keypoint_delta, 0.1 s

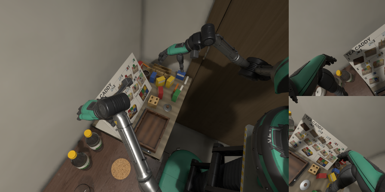R 151 514 537, 0 100 0, -91 0 42, 96, tips 15 -12 123, 21 106 124, 4 106 125, -13 107 122, -28 104 102. L -152 526 257, 0 100 0, 91 0 -42, 96, tips 15 12 123, 21 -106 124, 4 -106 125, -13 -107 122, -28 -104 102. Base. Camera 848, 3 82 57, 100 -4 0

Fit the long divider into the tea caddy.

R498502498501501500501501500t500500500 L499500498499501501499501501t500500500
